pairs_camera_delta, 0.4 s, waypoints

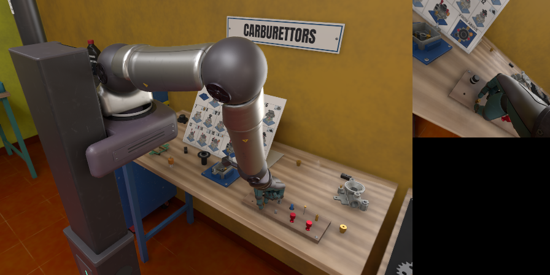R 185 209 906, 2 88 48, 65 -38 66, 7, tips 15 31 124, 15 62 126, 6 44 74, -10 40 66, -21 39 59. Base. Camera 657, -2 -87 -48

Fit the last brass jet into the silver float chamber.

position x=+0 y=+0 z=+0 grip=-7 thumb thumb_x=+0 thumb_y=+6 thumb_z=+0 index index_x=+1 index_y=-8 index_z=+0 middle middle_x=+0 middle_y=+0 middle_z=+0 ring ring_x=+0 ring_y=+0 ring_z=+0 little little_x=+0 little_y=+0 little_z=+0
